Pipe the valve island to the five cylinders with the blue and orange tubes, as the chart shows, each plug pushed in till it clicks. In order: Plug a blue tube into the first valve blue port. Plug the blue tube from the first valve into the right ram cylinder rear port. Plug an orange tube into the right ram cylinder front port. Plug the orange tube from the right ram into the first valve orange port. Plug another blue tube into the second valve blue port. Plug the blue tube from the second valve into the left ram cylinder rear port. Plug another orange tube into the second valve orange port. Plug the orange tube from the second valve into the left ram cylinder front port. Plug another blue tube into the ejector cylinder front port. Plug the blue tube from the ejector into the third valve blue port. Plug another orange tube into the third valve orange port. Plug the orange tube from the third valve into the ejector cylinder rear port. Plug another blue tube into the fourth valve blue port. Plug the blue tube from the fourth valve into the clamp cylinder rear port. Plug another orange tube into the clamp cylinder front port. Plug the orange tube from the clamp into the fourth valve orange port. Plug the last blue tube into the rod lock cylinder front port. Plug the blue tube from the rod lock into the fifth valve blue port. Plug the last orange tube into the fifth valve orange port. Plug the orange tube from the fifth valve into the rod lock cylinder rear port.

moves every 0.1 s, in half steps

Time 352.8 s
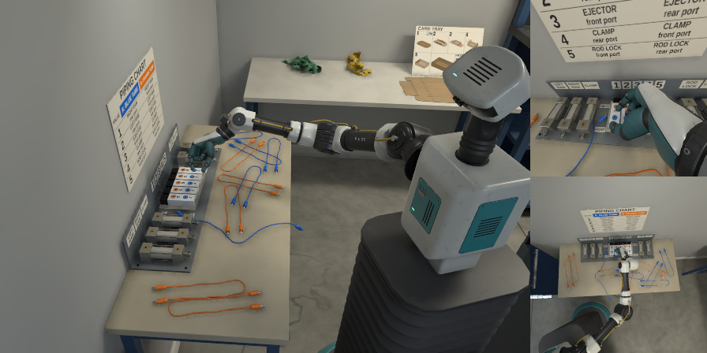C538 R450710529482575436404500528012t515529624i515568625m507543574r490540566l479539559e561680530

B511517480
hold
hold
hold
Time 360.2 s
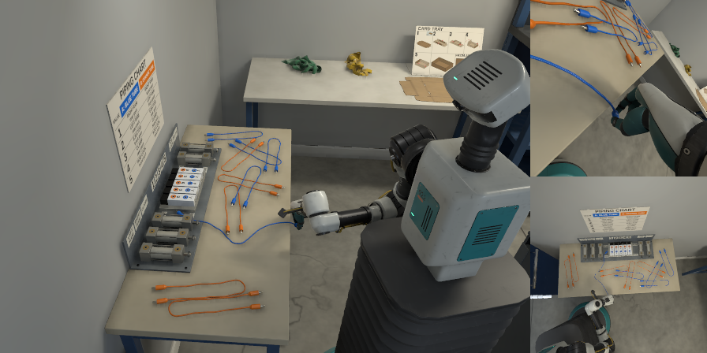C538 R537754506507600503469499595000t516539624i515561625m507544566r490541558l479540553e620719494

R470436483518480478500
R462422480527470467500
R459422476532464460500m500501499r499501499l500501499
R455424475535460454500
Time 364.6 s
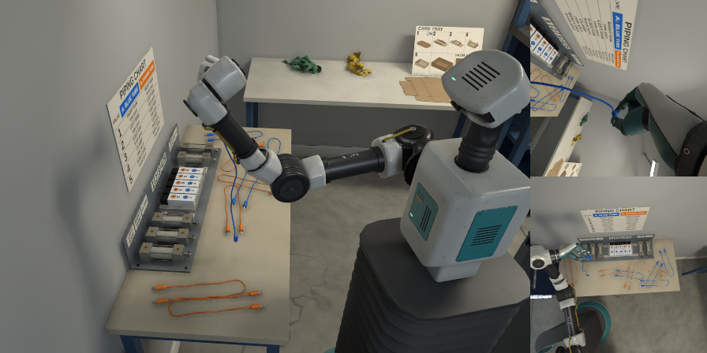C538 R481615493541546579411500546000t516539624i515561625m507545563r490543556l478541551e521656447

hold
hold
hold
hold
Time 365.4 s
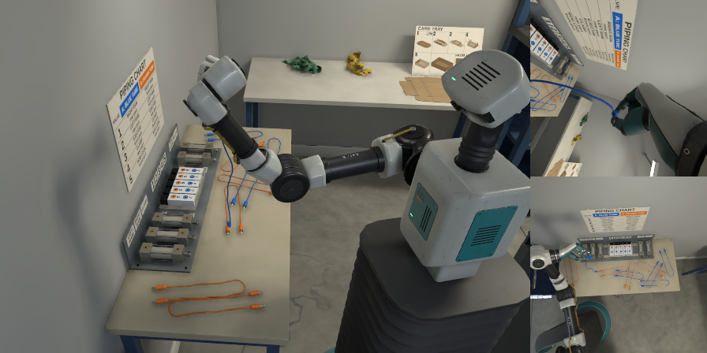C538 R481615493541546579411500546000t516539624i515561625m507545563r490543556l478541551e521656447

hold
hold
hold
hold
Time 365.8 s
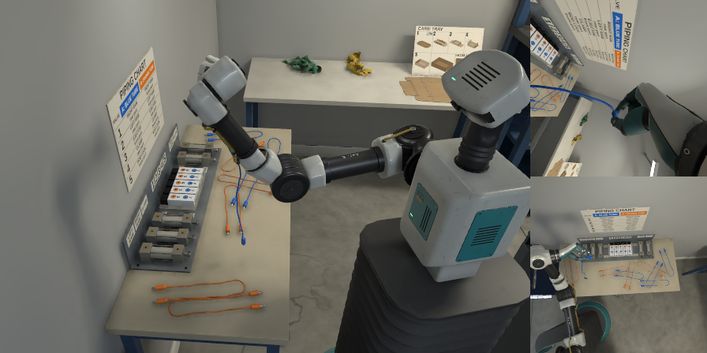C538 R481615493541546579411500546000t516539624i515561625m507545563r490543556l478541551e521656447

hold
hold
hold
hold
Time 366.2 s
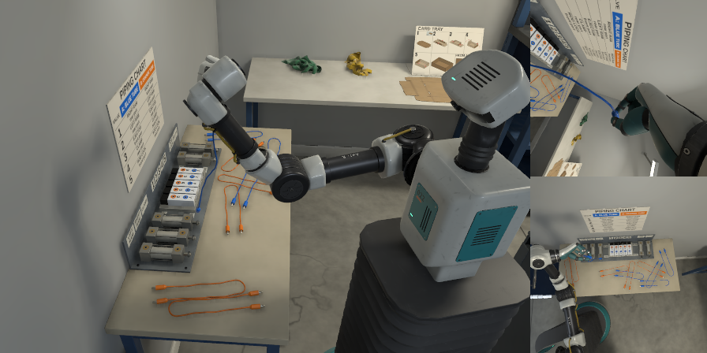C538 R481615493541546579411500546000t516539624i515561625m507545563r490543556l478541551e521656447

hold
hold
hold
hold
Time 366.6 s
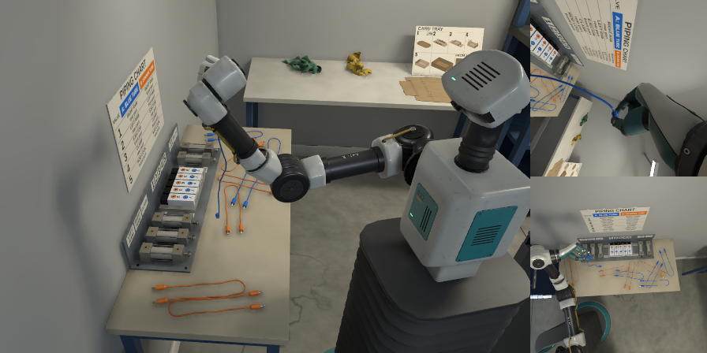C538 R481615493541546579411500546000t516539624i515561625m507545563r490543556l478541551e521656447

hold
hold
hold
hold
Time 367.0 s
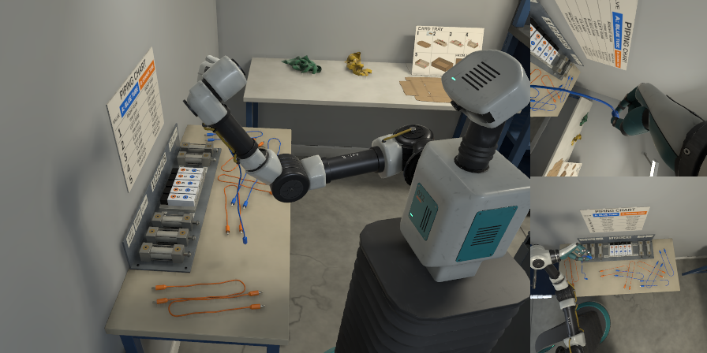C538 R481615493541546579411500546000t516539624i516561625m507545563r490543556l478541551e521656447

hold
hold
hold
hold
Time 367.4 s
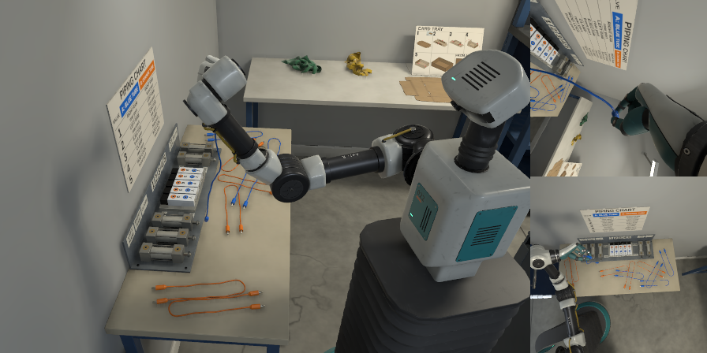C538 R481615493541546579411500546000t516539624i516561625m507545563r490543556l478541551e521656447

hold
hold
hold
hold
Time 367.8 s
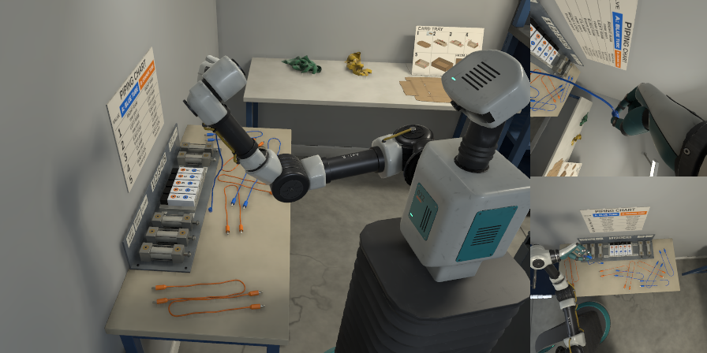C538 R481615493541546579411500546000t516539624i516561625m507545563r490543556l478541551e521656447

hold
hold
hold
hold
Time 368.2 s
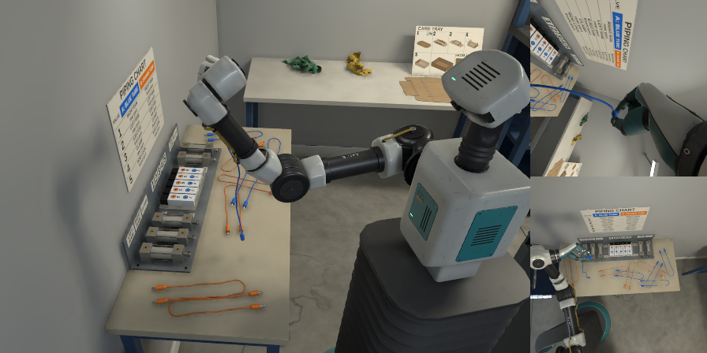C538 R481615493541546579411500546000t516539624i516561625m507545563r490543556l478541551e521656447

hold
hold
hold
hold
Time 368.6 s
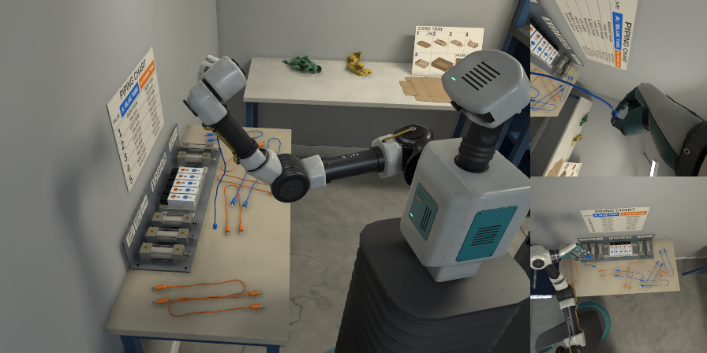C538 R481615493541546579411500546000t516539624i516561625m507545563r490543556l478541551e521656447

hold
hold
hold
hold
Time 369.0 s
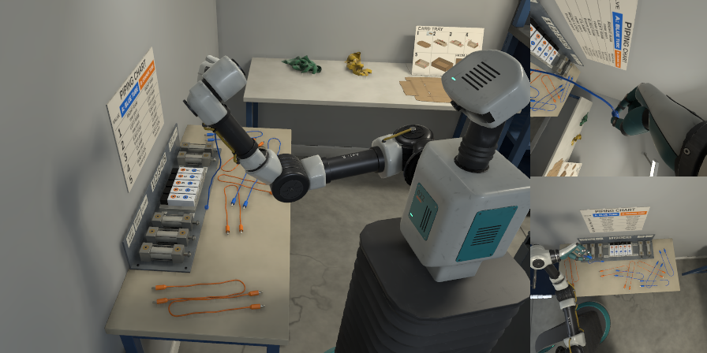C538 R481615493541546579411500546000t516539624i516561625m507545563r490543556l478541551e521656447

hold
hold
hold
hold
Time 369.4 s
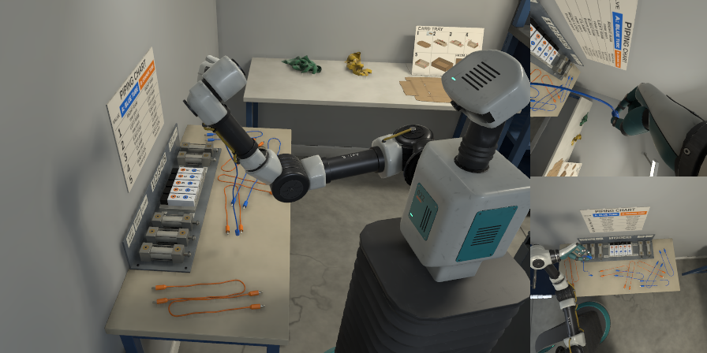C538 R481615493541546579411500546000t516539624i516561625m507545563r490543556l478541551e521656447

hold
hold
hold
hold
